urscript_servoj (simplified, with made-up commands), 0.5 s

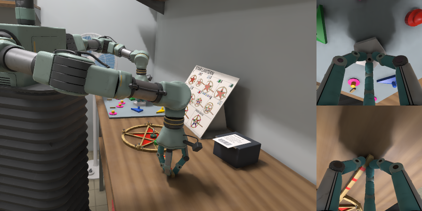R joints 87 21 -103 59 -112 91 -17, 627 -175 16, 0 0 -100, -89 -46 0, 7, tips 0 -17 146, 6 6 143, -6 6 143. L joints 110 89 -122 111 -122 94 0, 344 505 45, 0 0 -100, 100 10 0, 12, tips 0 15 146, 12 -7 145, -12 -7 145. Torso joints 318. Base. Camera 698 -838 418, -17 94 -28, 98 20 6
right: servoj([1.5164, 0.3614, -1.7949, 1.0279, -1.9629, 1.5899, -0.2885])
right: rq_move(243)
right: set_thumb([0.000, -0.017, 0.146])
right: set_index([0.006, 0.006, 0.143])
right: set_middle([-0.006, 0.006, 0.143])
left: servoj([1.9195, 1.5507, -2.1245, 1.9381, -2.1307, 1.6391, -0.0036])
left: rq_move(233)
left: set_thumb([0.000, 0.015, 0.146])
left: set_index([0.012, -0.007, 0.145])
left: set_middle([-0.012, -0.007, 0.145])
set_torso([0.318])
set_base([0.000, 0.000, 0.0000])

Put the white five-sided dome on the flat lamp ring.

right: servoj([1.5164, 0.3609, -1.7955, 1.0248, -1.9619, 1.5909, -0.2926])
right: rq_move(255)
right: set_thumb([0.001, -0.003, 0.139])
right: set_index([0.001, -0.005, 0.137])
right: set_middle([-0.002, 0.001, 0.140])
left: servoj([1.9503, 1.4443, -2.0488, 2.0240, -2.1121, 1.7474, 0.1949])
left: rq_move(255)
left: set_thumb([0.000, 0.007, 0.142])
left: set_index([0.003, -0.002, 0.140])
left: set_middle([-0.003, -0.002, 0.141])
set_base([0.000, 0.000, 0.0004])
